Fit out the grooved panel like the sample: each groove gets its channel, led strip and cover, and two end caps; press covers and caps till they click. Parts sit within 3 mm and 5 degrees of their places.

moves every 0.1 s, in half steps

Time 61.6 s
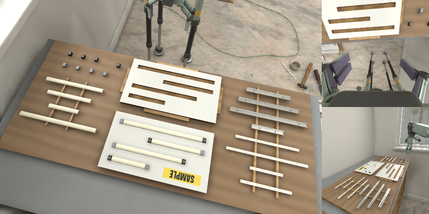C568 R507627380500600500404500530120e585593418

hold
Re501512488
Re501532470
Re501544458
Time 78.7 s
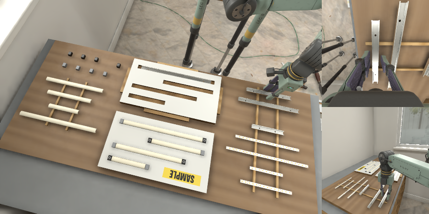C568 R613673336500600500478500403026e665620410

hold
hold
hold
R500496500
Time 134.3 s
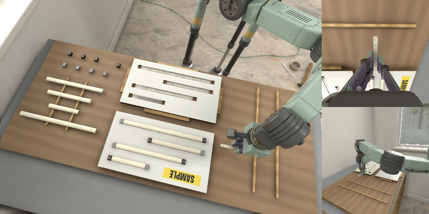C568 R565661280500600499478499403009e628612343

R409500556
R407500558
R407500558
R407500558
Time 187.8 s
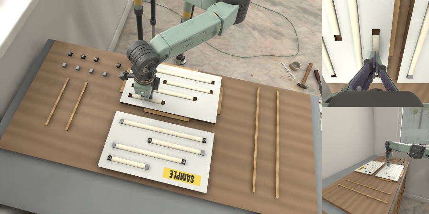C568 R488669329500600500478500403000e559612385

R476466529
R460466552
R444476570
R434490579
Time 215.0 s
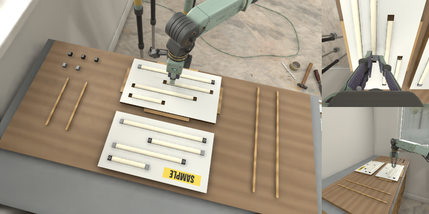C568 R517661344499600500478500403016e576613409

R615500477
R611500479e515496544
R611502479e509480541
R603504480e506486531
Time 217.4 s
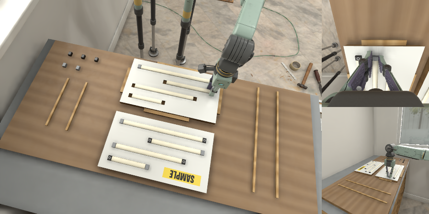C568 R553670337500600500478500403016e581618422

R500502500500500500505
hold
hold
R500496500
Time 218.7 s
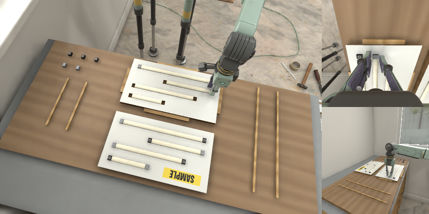C568 R553668337500600500478500403021e581617422

hold
hold
hold
hold
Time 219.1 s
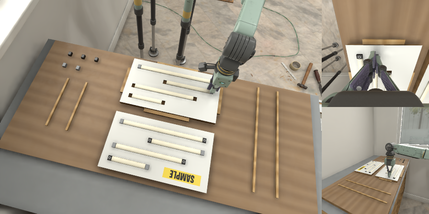C568 R553668337500600500478500403000e581617422

R500504500
R500510500
R500518500
R500520500
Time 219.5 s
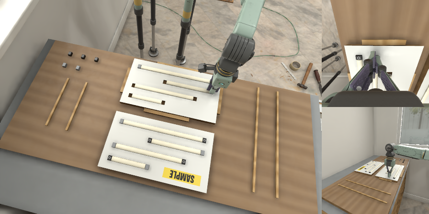C568 R553669337500600500478500403000e581618423

R500524500
R500532500
R500536500
hold
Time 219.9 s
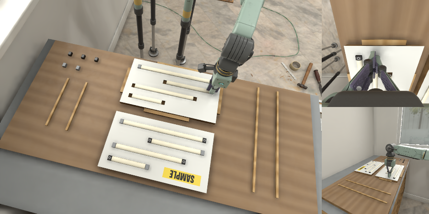C568 R553670337501600499478499403000e581618423

R500528500
R500518500
R500510500
R500504500
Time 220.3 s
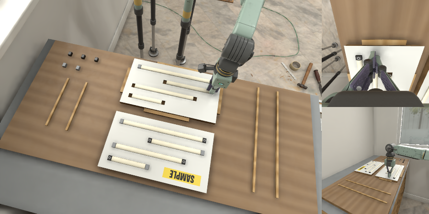C568 R553670337500600500478500403000e581618423

R500502500
hold
hold
R498488502500500500524
R488474503
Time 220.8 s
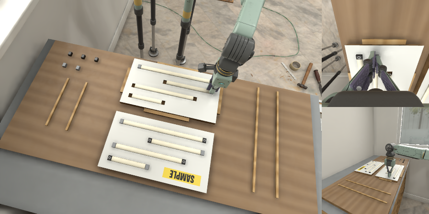C568 R553668337500600500478500403002e581617423

R460464512
R431466522
R408476530
R396490532
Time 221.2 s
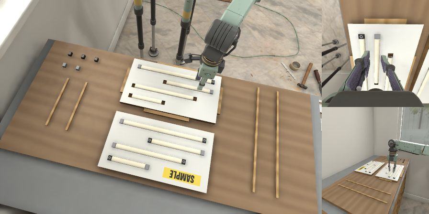C568 R537662342501600499478500403030e580613422

R391500534
R391502534
R389502534
R391502534
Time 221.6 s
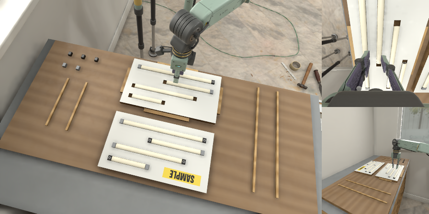C568 R514662349501600499478500403030e577610416

R389502534
R391502534
R389502534
R394502532
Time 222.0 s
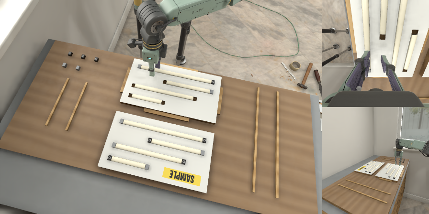C568 R491662357501600499478500403030e570605404

R391502534
R391502534
R391502534e437496422
R391502534e429512415
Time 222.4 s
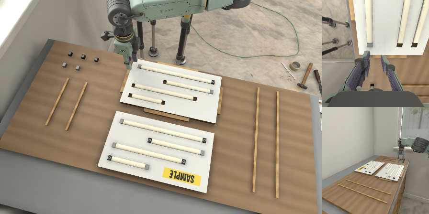C568 R468663364501600500478500403030e557601388

R394502532e420504422
R392500532e412496429
R396500532e407512431
R402502533e406514439
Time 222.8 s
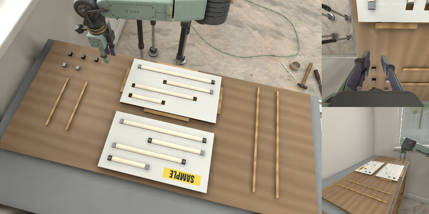C568 R446663371501600500478500403030e538602372

R417502525e420504457
R433500520
R454500515
R471500509
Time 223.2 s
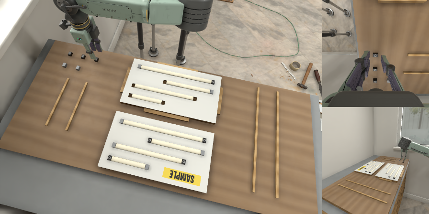C568 R433663375501600500478500403030e523602365

R486500502
hold
hold
hold
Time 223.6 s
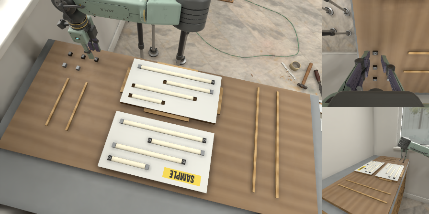C568 R432663376500600500478500403030e522601365

R500510500
R500522500
R502536502
R500542500
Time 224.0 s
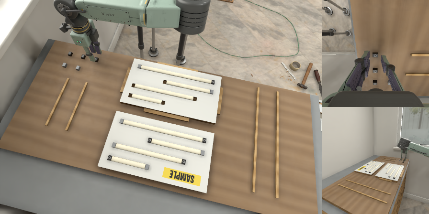C568 R432669376500600500478500403030e522603364

R500536500
R500522500
hold
R500502500
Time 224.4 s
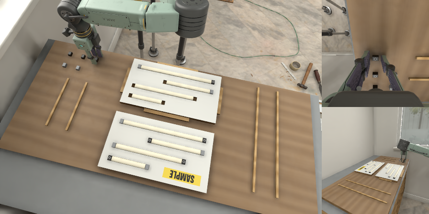C568 R432673376500600500478500403030e521605363

hold
hold
R500500500500500500470
hold
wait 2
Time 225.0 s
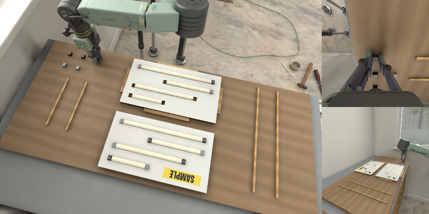C568 R432673376500600500478500403017e521605363

hold
hold
hold
hold
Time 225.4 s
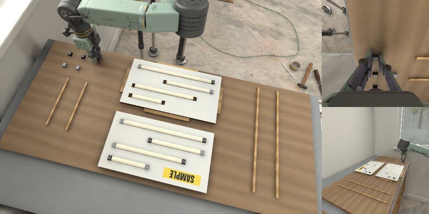C568 R432673376500600500478500403016e521605363

R500492500
R502480498
R515466494
R536452488
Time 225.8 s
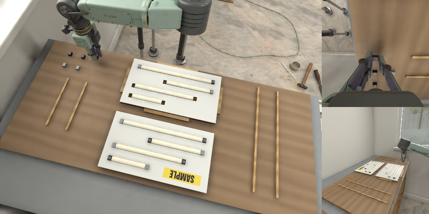C568 R434668375500600500478500403016e523604364

R561452479
R580468471
R593484464
R599494463
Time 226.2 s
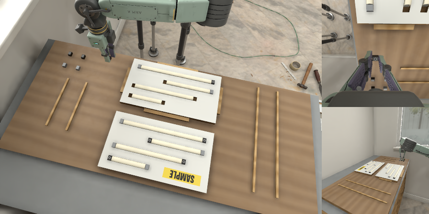C568 R452661368500600500478500403016e540604372

R601498463
R599500463
R599500463
R601500463
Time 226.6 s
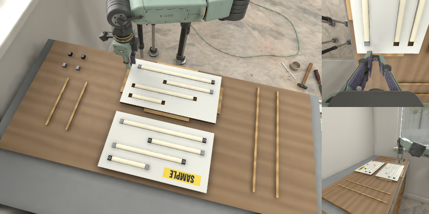C568 R473661360500600500478500403016e557609384

R601500463
R599500463
R597500463
R590504466
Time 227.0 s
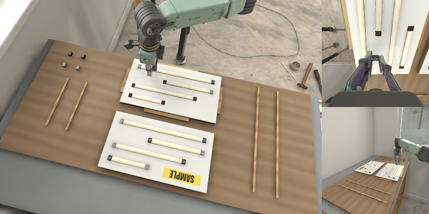C568 R494661352500600500478500403016e569614397

R580510471
R561516477
R540518484
R519518492
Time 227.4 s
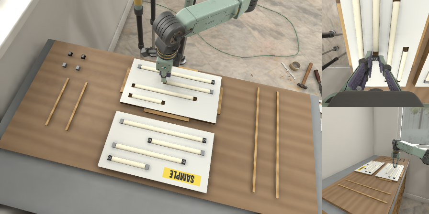C568 R506664348500600500478500403016e574618405

R506514497500500500500
hold
R500502500
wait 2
R500508500
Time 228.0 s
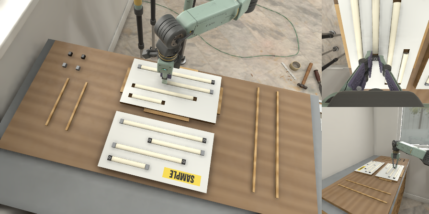C568 R506666348500600500478500403016e575619405

R498514500
R498514500
R500512500
R500510500
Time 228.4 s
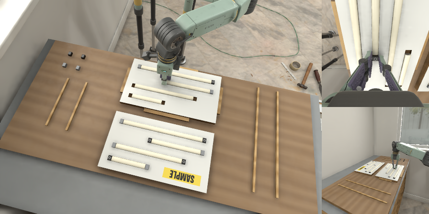C568 R506669348500600500478500403016e575621405

R500510500
hold
R500504500
hold
hold
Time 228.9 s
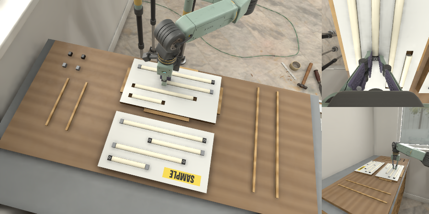C568 R506670348500600500478500403016e575621405

R500502500500500500510
R500502500500500500505
hold
hold
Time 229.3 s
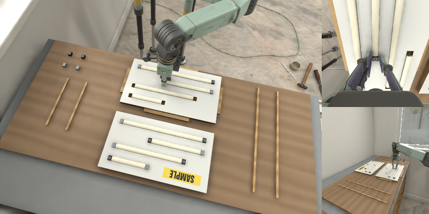C568 R506670348500600500478500403021e575621405

R500496500
R500488500
R500486500
R500490500
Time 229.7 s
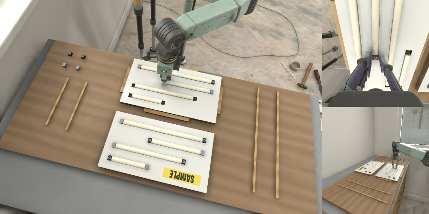C568 R506668348500600500478500403021e575621405

R500494500
hold
hold
hold
R500500500500500500479
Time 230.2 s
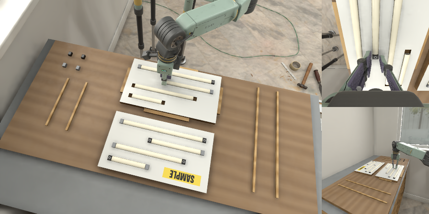C568 R506668348500600500478500403021e575620405

hold
hold
hold
hold
